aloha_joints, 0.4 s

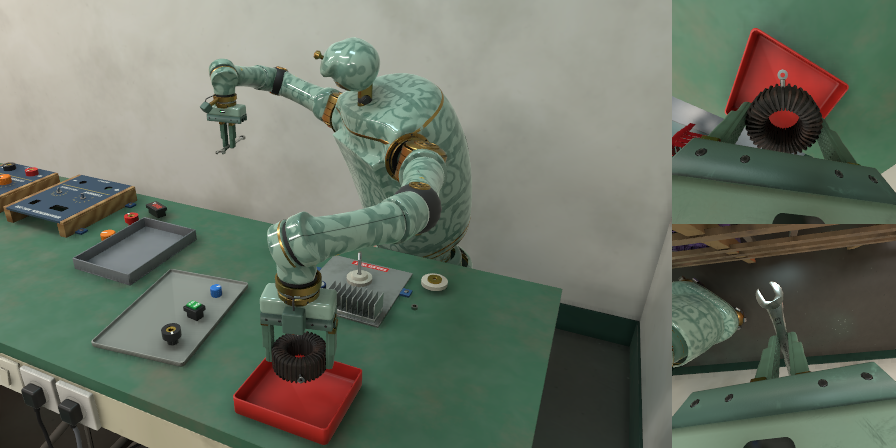R joints 136 73 -92 117 -123 130 -52, 500 -353 131, 0 0 -100, 77 -63 0, 13. L joints 129 63 -96 45 -131 122 -1, 596 624 95, 1 -1 -100, -86 51 -1, 87. Torso joints 73. Base. Camera 806 1307 694, -33 -83 -45, -93 37 0
[2.246, 1.106, -1.682, 0.788, -2.284, 2.122, -0.020, 0.79, 2.372, 1.272, -1.607, 2.038, -2.148, 2.263, -0.909, 0.12, 0.073, 0.000, 0.000, 0.000]

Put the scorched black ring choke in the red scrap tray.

[2.162, 1.137, -1.640, 0.852, -2.240, 2.041, 0.062, 0.70, 2.372, 1.274, -1.606, 2.040, -2.148, 2.263, -0.910, 0.00, 0.073, 0.000, 0.000, 0.000]
